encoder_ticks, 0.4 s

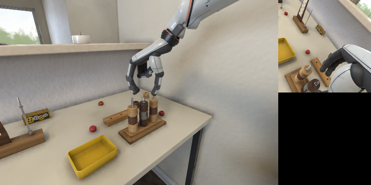R joints 20 -8 110 15 65 -79, 544 -54 185, 0 0 -100, 88 47 0, 53, tips 21 29 177, 34 103 178, 9 103 178, -14 57 94, -31 55 85. Torso joints 347. Base. Camera 186 276 360, 72 -60 -36, -65 -76 -1
2273,1957,3300,2217,2790,1151,53,21,29,177,34,103,178,9,103,178,-14,57,94,-31,55,85,347,0,0,2048

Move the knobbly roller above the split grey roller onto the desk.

2270,1977,3365,2281,2702,1120,45,21,32,177,34,100,178,9,100,178,-14,57,95,-30,55,85,347,0,0,2048
